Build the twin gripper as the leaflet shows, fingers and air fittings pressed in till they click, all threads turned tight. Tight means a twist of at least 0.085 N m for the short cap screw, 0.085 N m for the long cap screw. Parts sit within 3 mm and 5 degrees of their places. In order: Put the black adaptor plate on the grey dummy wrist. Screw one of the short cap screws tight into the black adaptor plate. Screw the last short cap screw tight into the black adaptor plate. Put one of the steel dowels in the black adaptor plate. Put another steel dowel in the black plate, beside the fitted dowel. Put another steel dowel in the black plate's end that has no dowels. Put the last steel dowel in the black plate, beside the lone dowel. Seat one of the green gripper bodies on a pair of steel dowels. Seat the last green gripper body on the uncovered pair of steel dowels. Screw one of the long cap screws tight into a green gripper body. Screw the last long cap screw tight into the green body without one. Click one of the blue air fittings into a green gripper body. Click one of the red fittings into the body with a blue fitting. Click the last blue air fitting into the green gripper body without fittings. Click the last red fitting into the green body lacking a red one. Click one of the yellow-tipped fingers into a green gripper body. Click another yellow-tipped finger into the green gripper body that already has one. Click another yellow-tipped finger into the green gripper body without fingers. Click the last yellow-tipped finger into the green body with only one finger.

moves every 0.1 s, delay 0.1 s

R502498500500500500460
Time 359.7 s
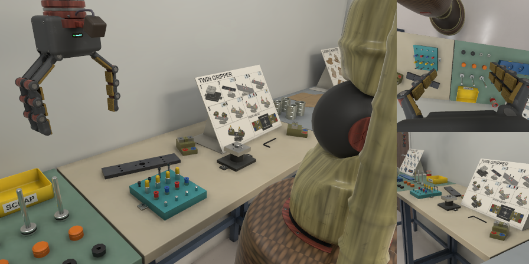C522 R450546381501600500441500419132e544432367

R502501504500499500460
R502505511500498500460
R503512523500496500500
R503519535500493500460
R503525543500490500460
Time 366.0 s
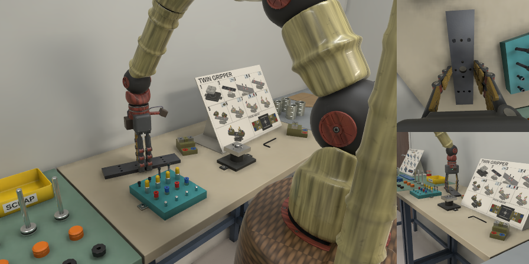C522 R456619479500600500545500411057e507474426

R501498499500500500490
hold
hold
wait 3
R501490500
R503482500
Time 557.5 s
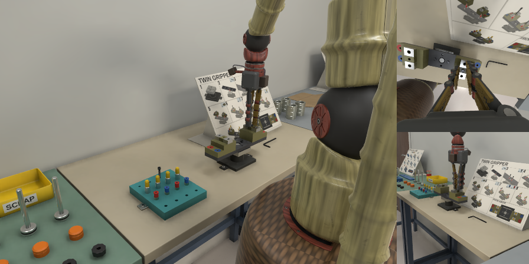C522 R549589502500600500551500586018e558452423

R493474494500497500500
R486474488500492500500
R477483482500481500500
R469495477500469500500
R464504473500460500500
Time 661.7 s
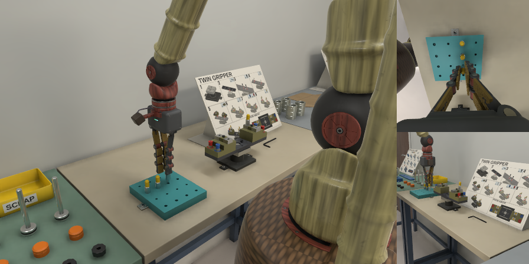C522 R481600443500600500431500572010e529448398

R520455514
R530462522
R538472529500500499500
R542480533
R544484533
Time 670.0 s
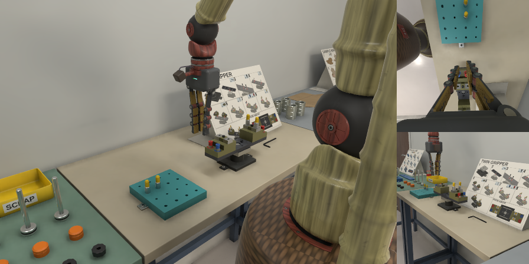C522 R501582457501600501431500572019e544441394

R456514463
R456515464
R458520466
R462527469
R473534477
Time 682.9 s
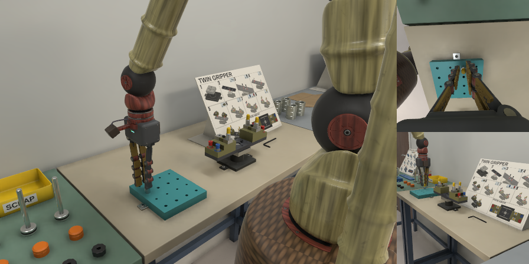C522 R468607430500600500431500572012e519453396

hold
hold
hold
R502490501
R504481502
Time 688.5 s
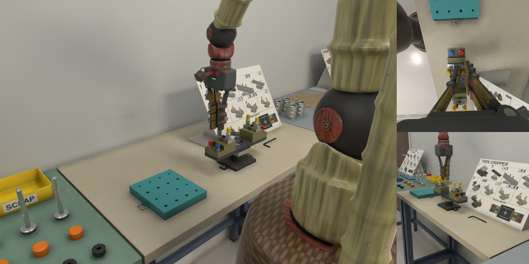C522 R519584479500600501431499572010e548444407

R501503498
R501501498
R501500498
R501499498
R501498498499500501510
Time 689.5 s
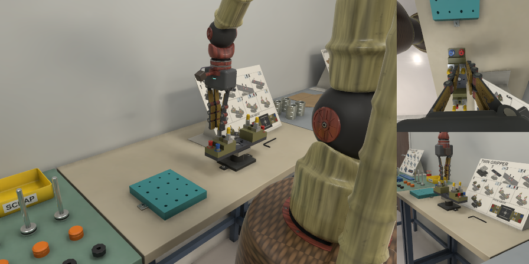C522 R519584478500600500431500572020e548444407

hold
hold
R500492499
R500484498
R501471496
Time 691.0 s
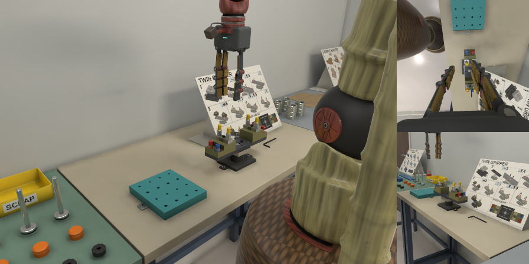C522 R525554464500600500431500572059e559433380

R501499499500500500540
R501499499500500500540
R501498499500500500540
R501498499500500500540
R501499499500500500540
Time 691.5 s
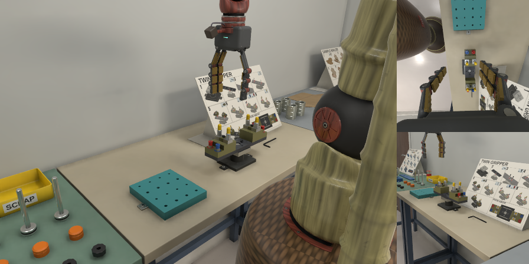C522 R525554465500600500431500572099e559433380

R500499499500500500533
hold
hold
hold
hold
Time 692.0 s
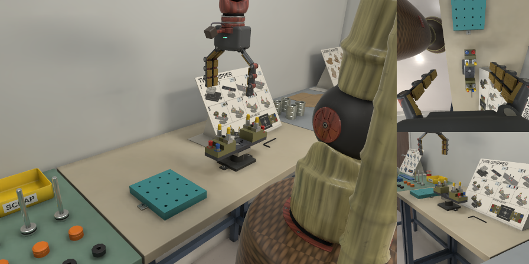C522 R525554465500600500431500572132e559433380

hold
hold
hold
hold
hold
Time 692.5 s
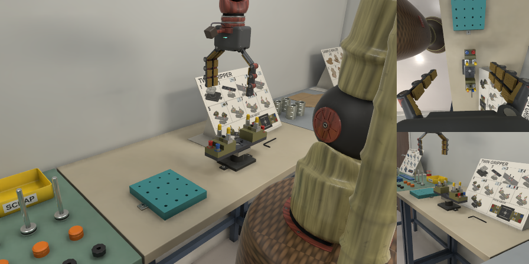C522 R525554465500600500431500572132e559433380

hold
hold
hold
hold
hold
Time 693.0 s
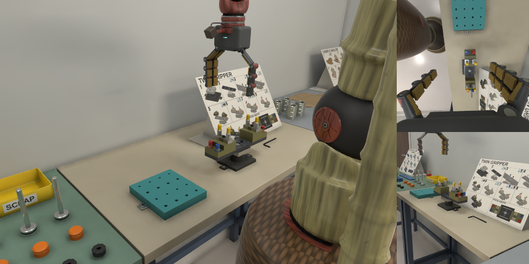C522 R525554465500600500431500572132e559433380

done
